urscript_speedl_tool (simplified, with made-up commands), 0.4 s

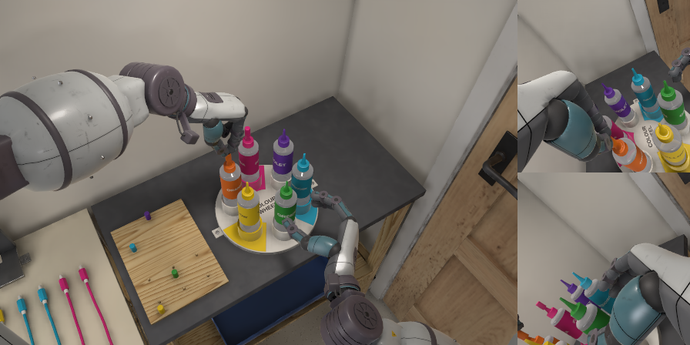R 85 795 472, -66 20 73, 74 0 67, 63, tips 21 16 153, 34 99 154, 9 99 154. L -77 715 586, 2 100 -1, -76 1 -65, 0, tips 21 -49 153, 25 -66 155, 9 -55 90. Base. Camera 1757, -1 81 59, 100 1 0

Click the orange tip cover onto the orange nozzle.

right: speedl(in_tool([0.000, 0.000, 0.000, 0.00, 0.00, 0.00]), a=5)
right: rq_move(120)
right: set_thumb([0.000, 0.000, 0.000])
right: set_index([0.000, 0.000, 0.000])
right: set_middle([0.000, 0.000, 0.000])
left: speedl(in_tool([-0.004, 0.002, 0.029, 0.00, 0.00, 0.00]), a=5)
left: rq_move(254)
left: set_thumb([0.004, -0.024, -0.008])
left: set_index([0.007, 0.026, -0.011])
left: set_middle([0.000, 0.000, -0.012])
set_base([0.000, 0.000, 0.000])
